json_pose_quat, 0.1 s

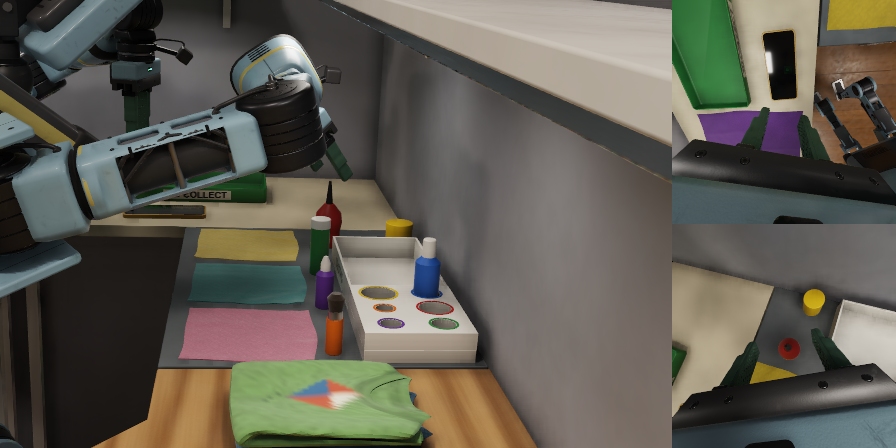R 660 -91 916, 60 0 -80, 2 -100 1, 74. L 453 223 940, 0 0 -100, -71 -71 0, 40. Base. Camera -166 -1295 1239, 55 79 -28, 83 -56 5
{"right": {"position": [0.660, -0.091, 0.916], "rotation": [0.002, 0.948, 0.013, 0.319], "gripper": 0.074}, "left": {"position": [0.453, 0.223, 0.940], "rotation": [0.002, -0.924, 0.382, -0.001], "gripper": 0.040}, "base": [0.000, 0.000, 0.000]}

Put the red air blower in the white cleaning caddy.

{"right": {"position": [0.661, -0.089, 0.914], "rotation": [0.000, 0.947, 0.015, 0.320]}, "left": {"position": [0.453, 0.222, 0.940]}}
